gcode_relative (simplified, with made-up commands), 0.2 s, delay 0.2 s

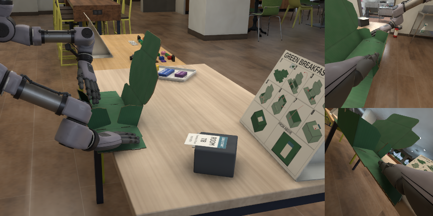R 310 -249 756, 27 19 -94, 76 56 33, 30, tips 56 104 74, 30 143 97, 5 154 101, -20 145 98, -44 123 85. L 226 159 851, -56 -9 -83, -50 83 25, 30, tips 55 -104 74, 30 -144 96, 5 -154 102, -20 -144 98, -44 -122 85. Base. Camera 157 -1343 1345, 26 90 -35, 96 -28 1

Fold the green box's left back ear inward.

T1 G91 G1 X0.0 Y0.0 Z0.0 A0.0 B0.0 C0.0 S14.6
T2 G91 G1 X8.1 Y34.3 Z0.5
